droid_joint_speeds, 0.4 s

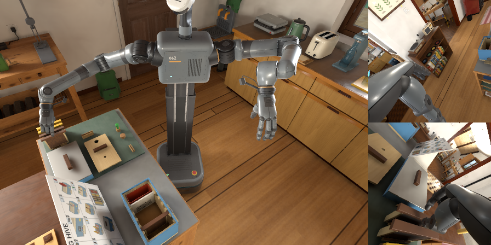R joints -36 55 41 74 102 -55 -77, 254 -761 131, 17 -21 -96, 97 22 12, 8, tips 17 29 124, 25 64 125, 6 44 75, -13 40 67. L joints 78 93 -60 106 -94 69 -144, 557 252 443, 0 0 -100, -100 0 0, 96, tips 17 13 122, 29 -106 123, 6 -107 125, -18 -107 121. Torso joints 821. Base. Camera 1123 -123 1088, -68 9 -73, 9 99 3

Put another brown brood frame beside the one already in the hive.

[0.06, -0.02, -0.04, -0.07, -0.01, 0.01, -0.05, 0.91, 0.000, 0.000, 0.000, 0.000, 0.000, 0.000, 0.000, 0.000, 0.000, 0.000, 0.000, 0.000, 0.00, 0.00, 0.00, 0.00, 0.00, 0.00, 0.00, 0.00, 0.000, 0.000, 0.000, 0.000, 0.000, 0.000, 0.000, 0.000, 0.000, 0.000, 0.000, 0.000, 0.000, 0.000, 0.000, 0.000]
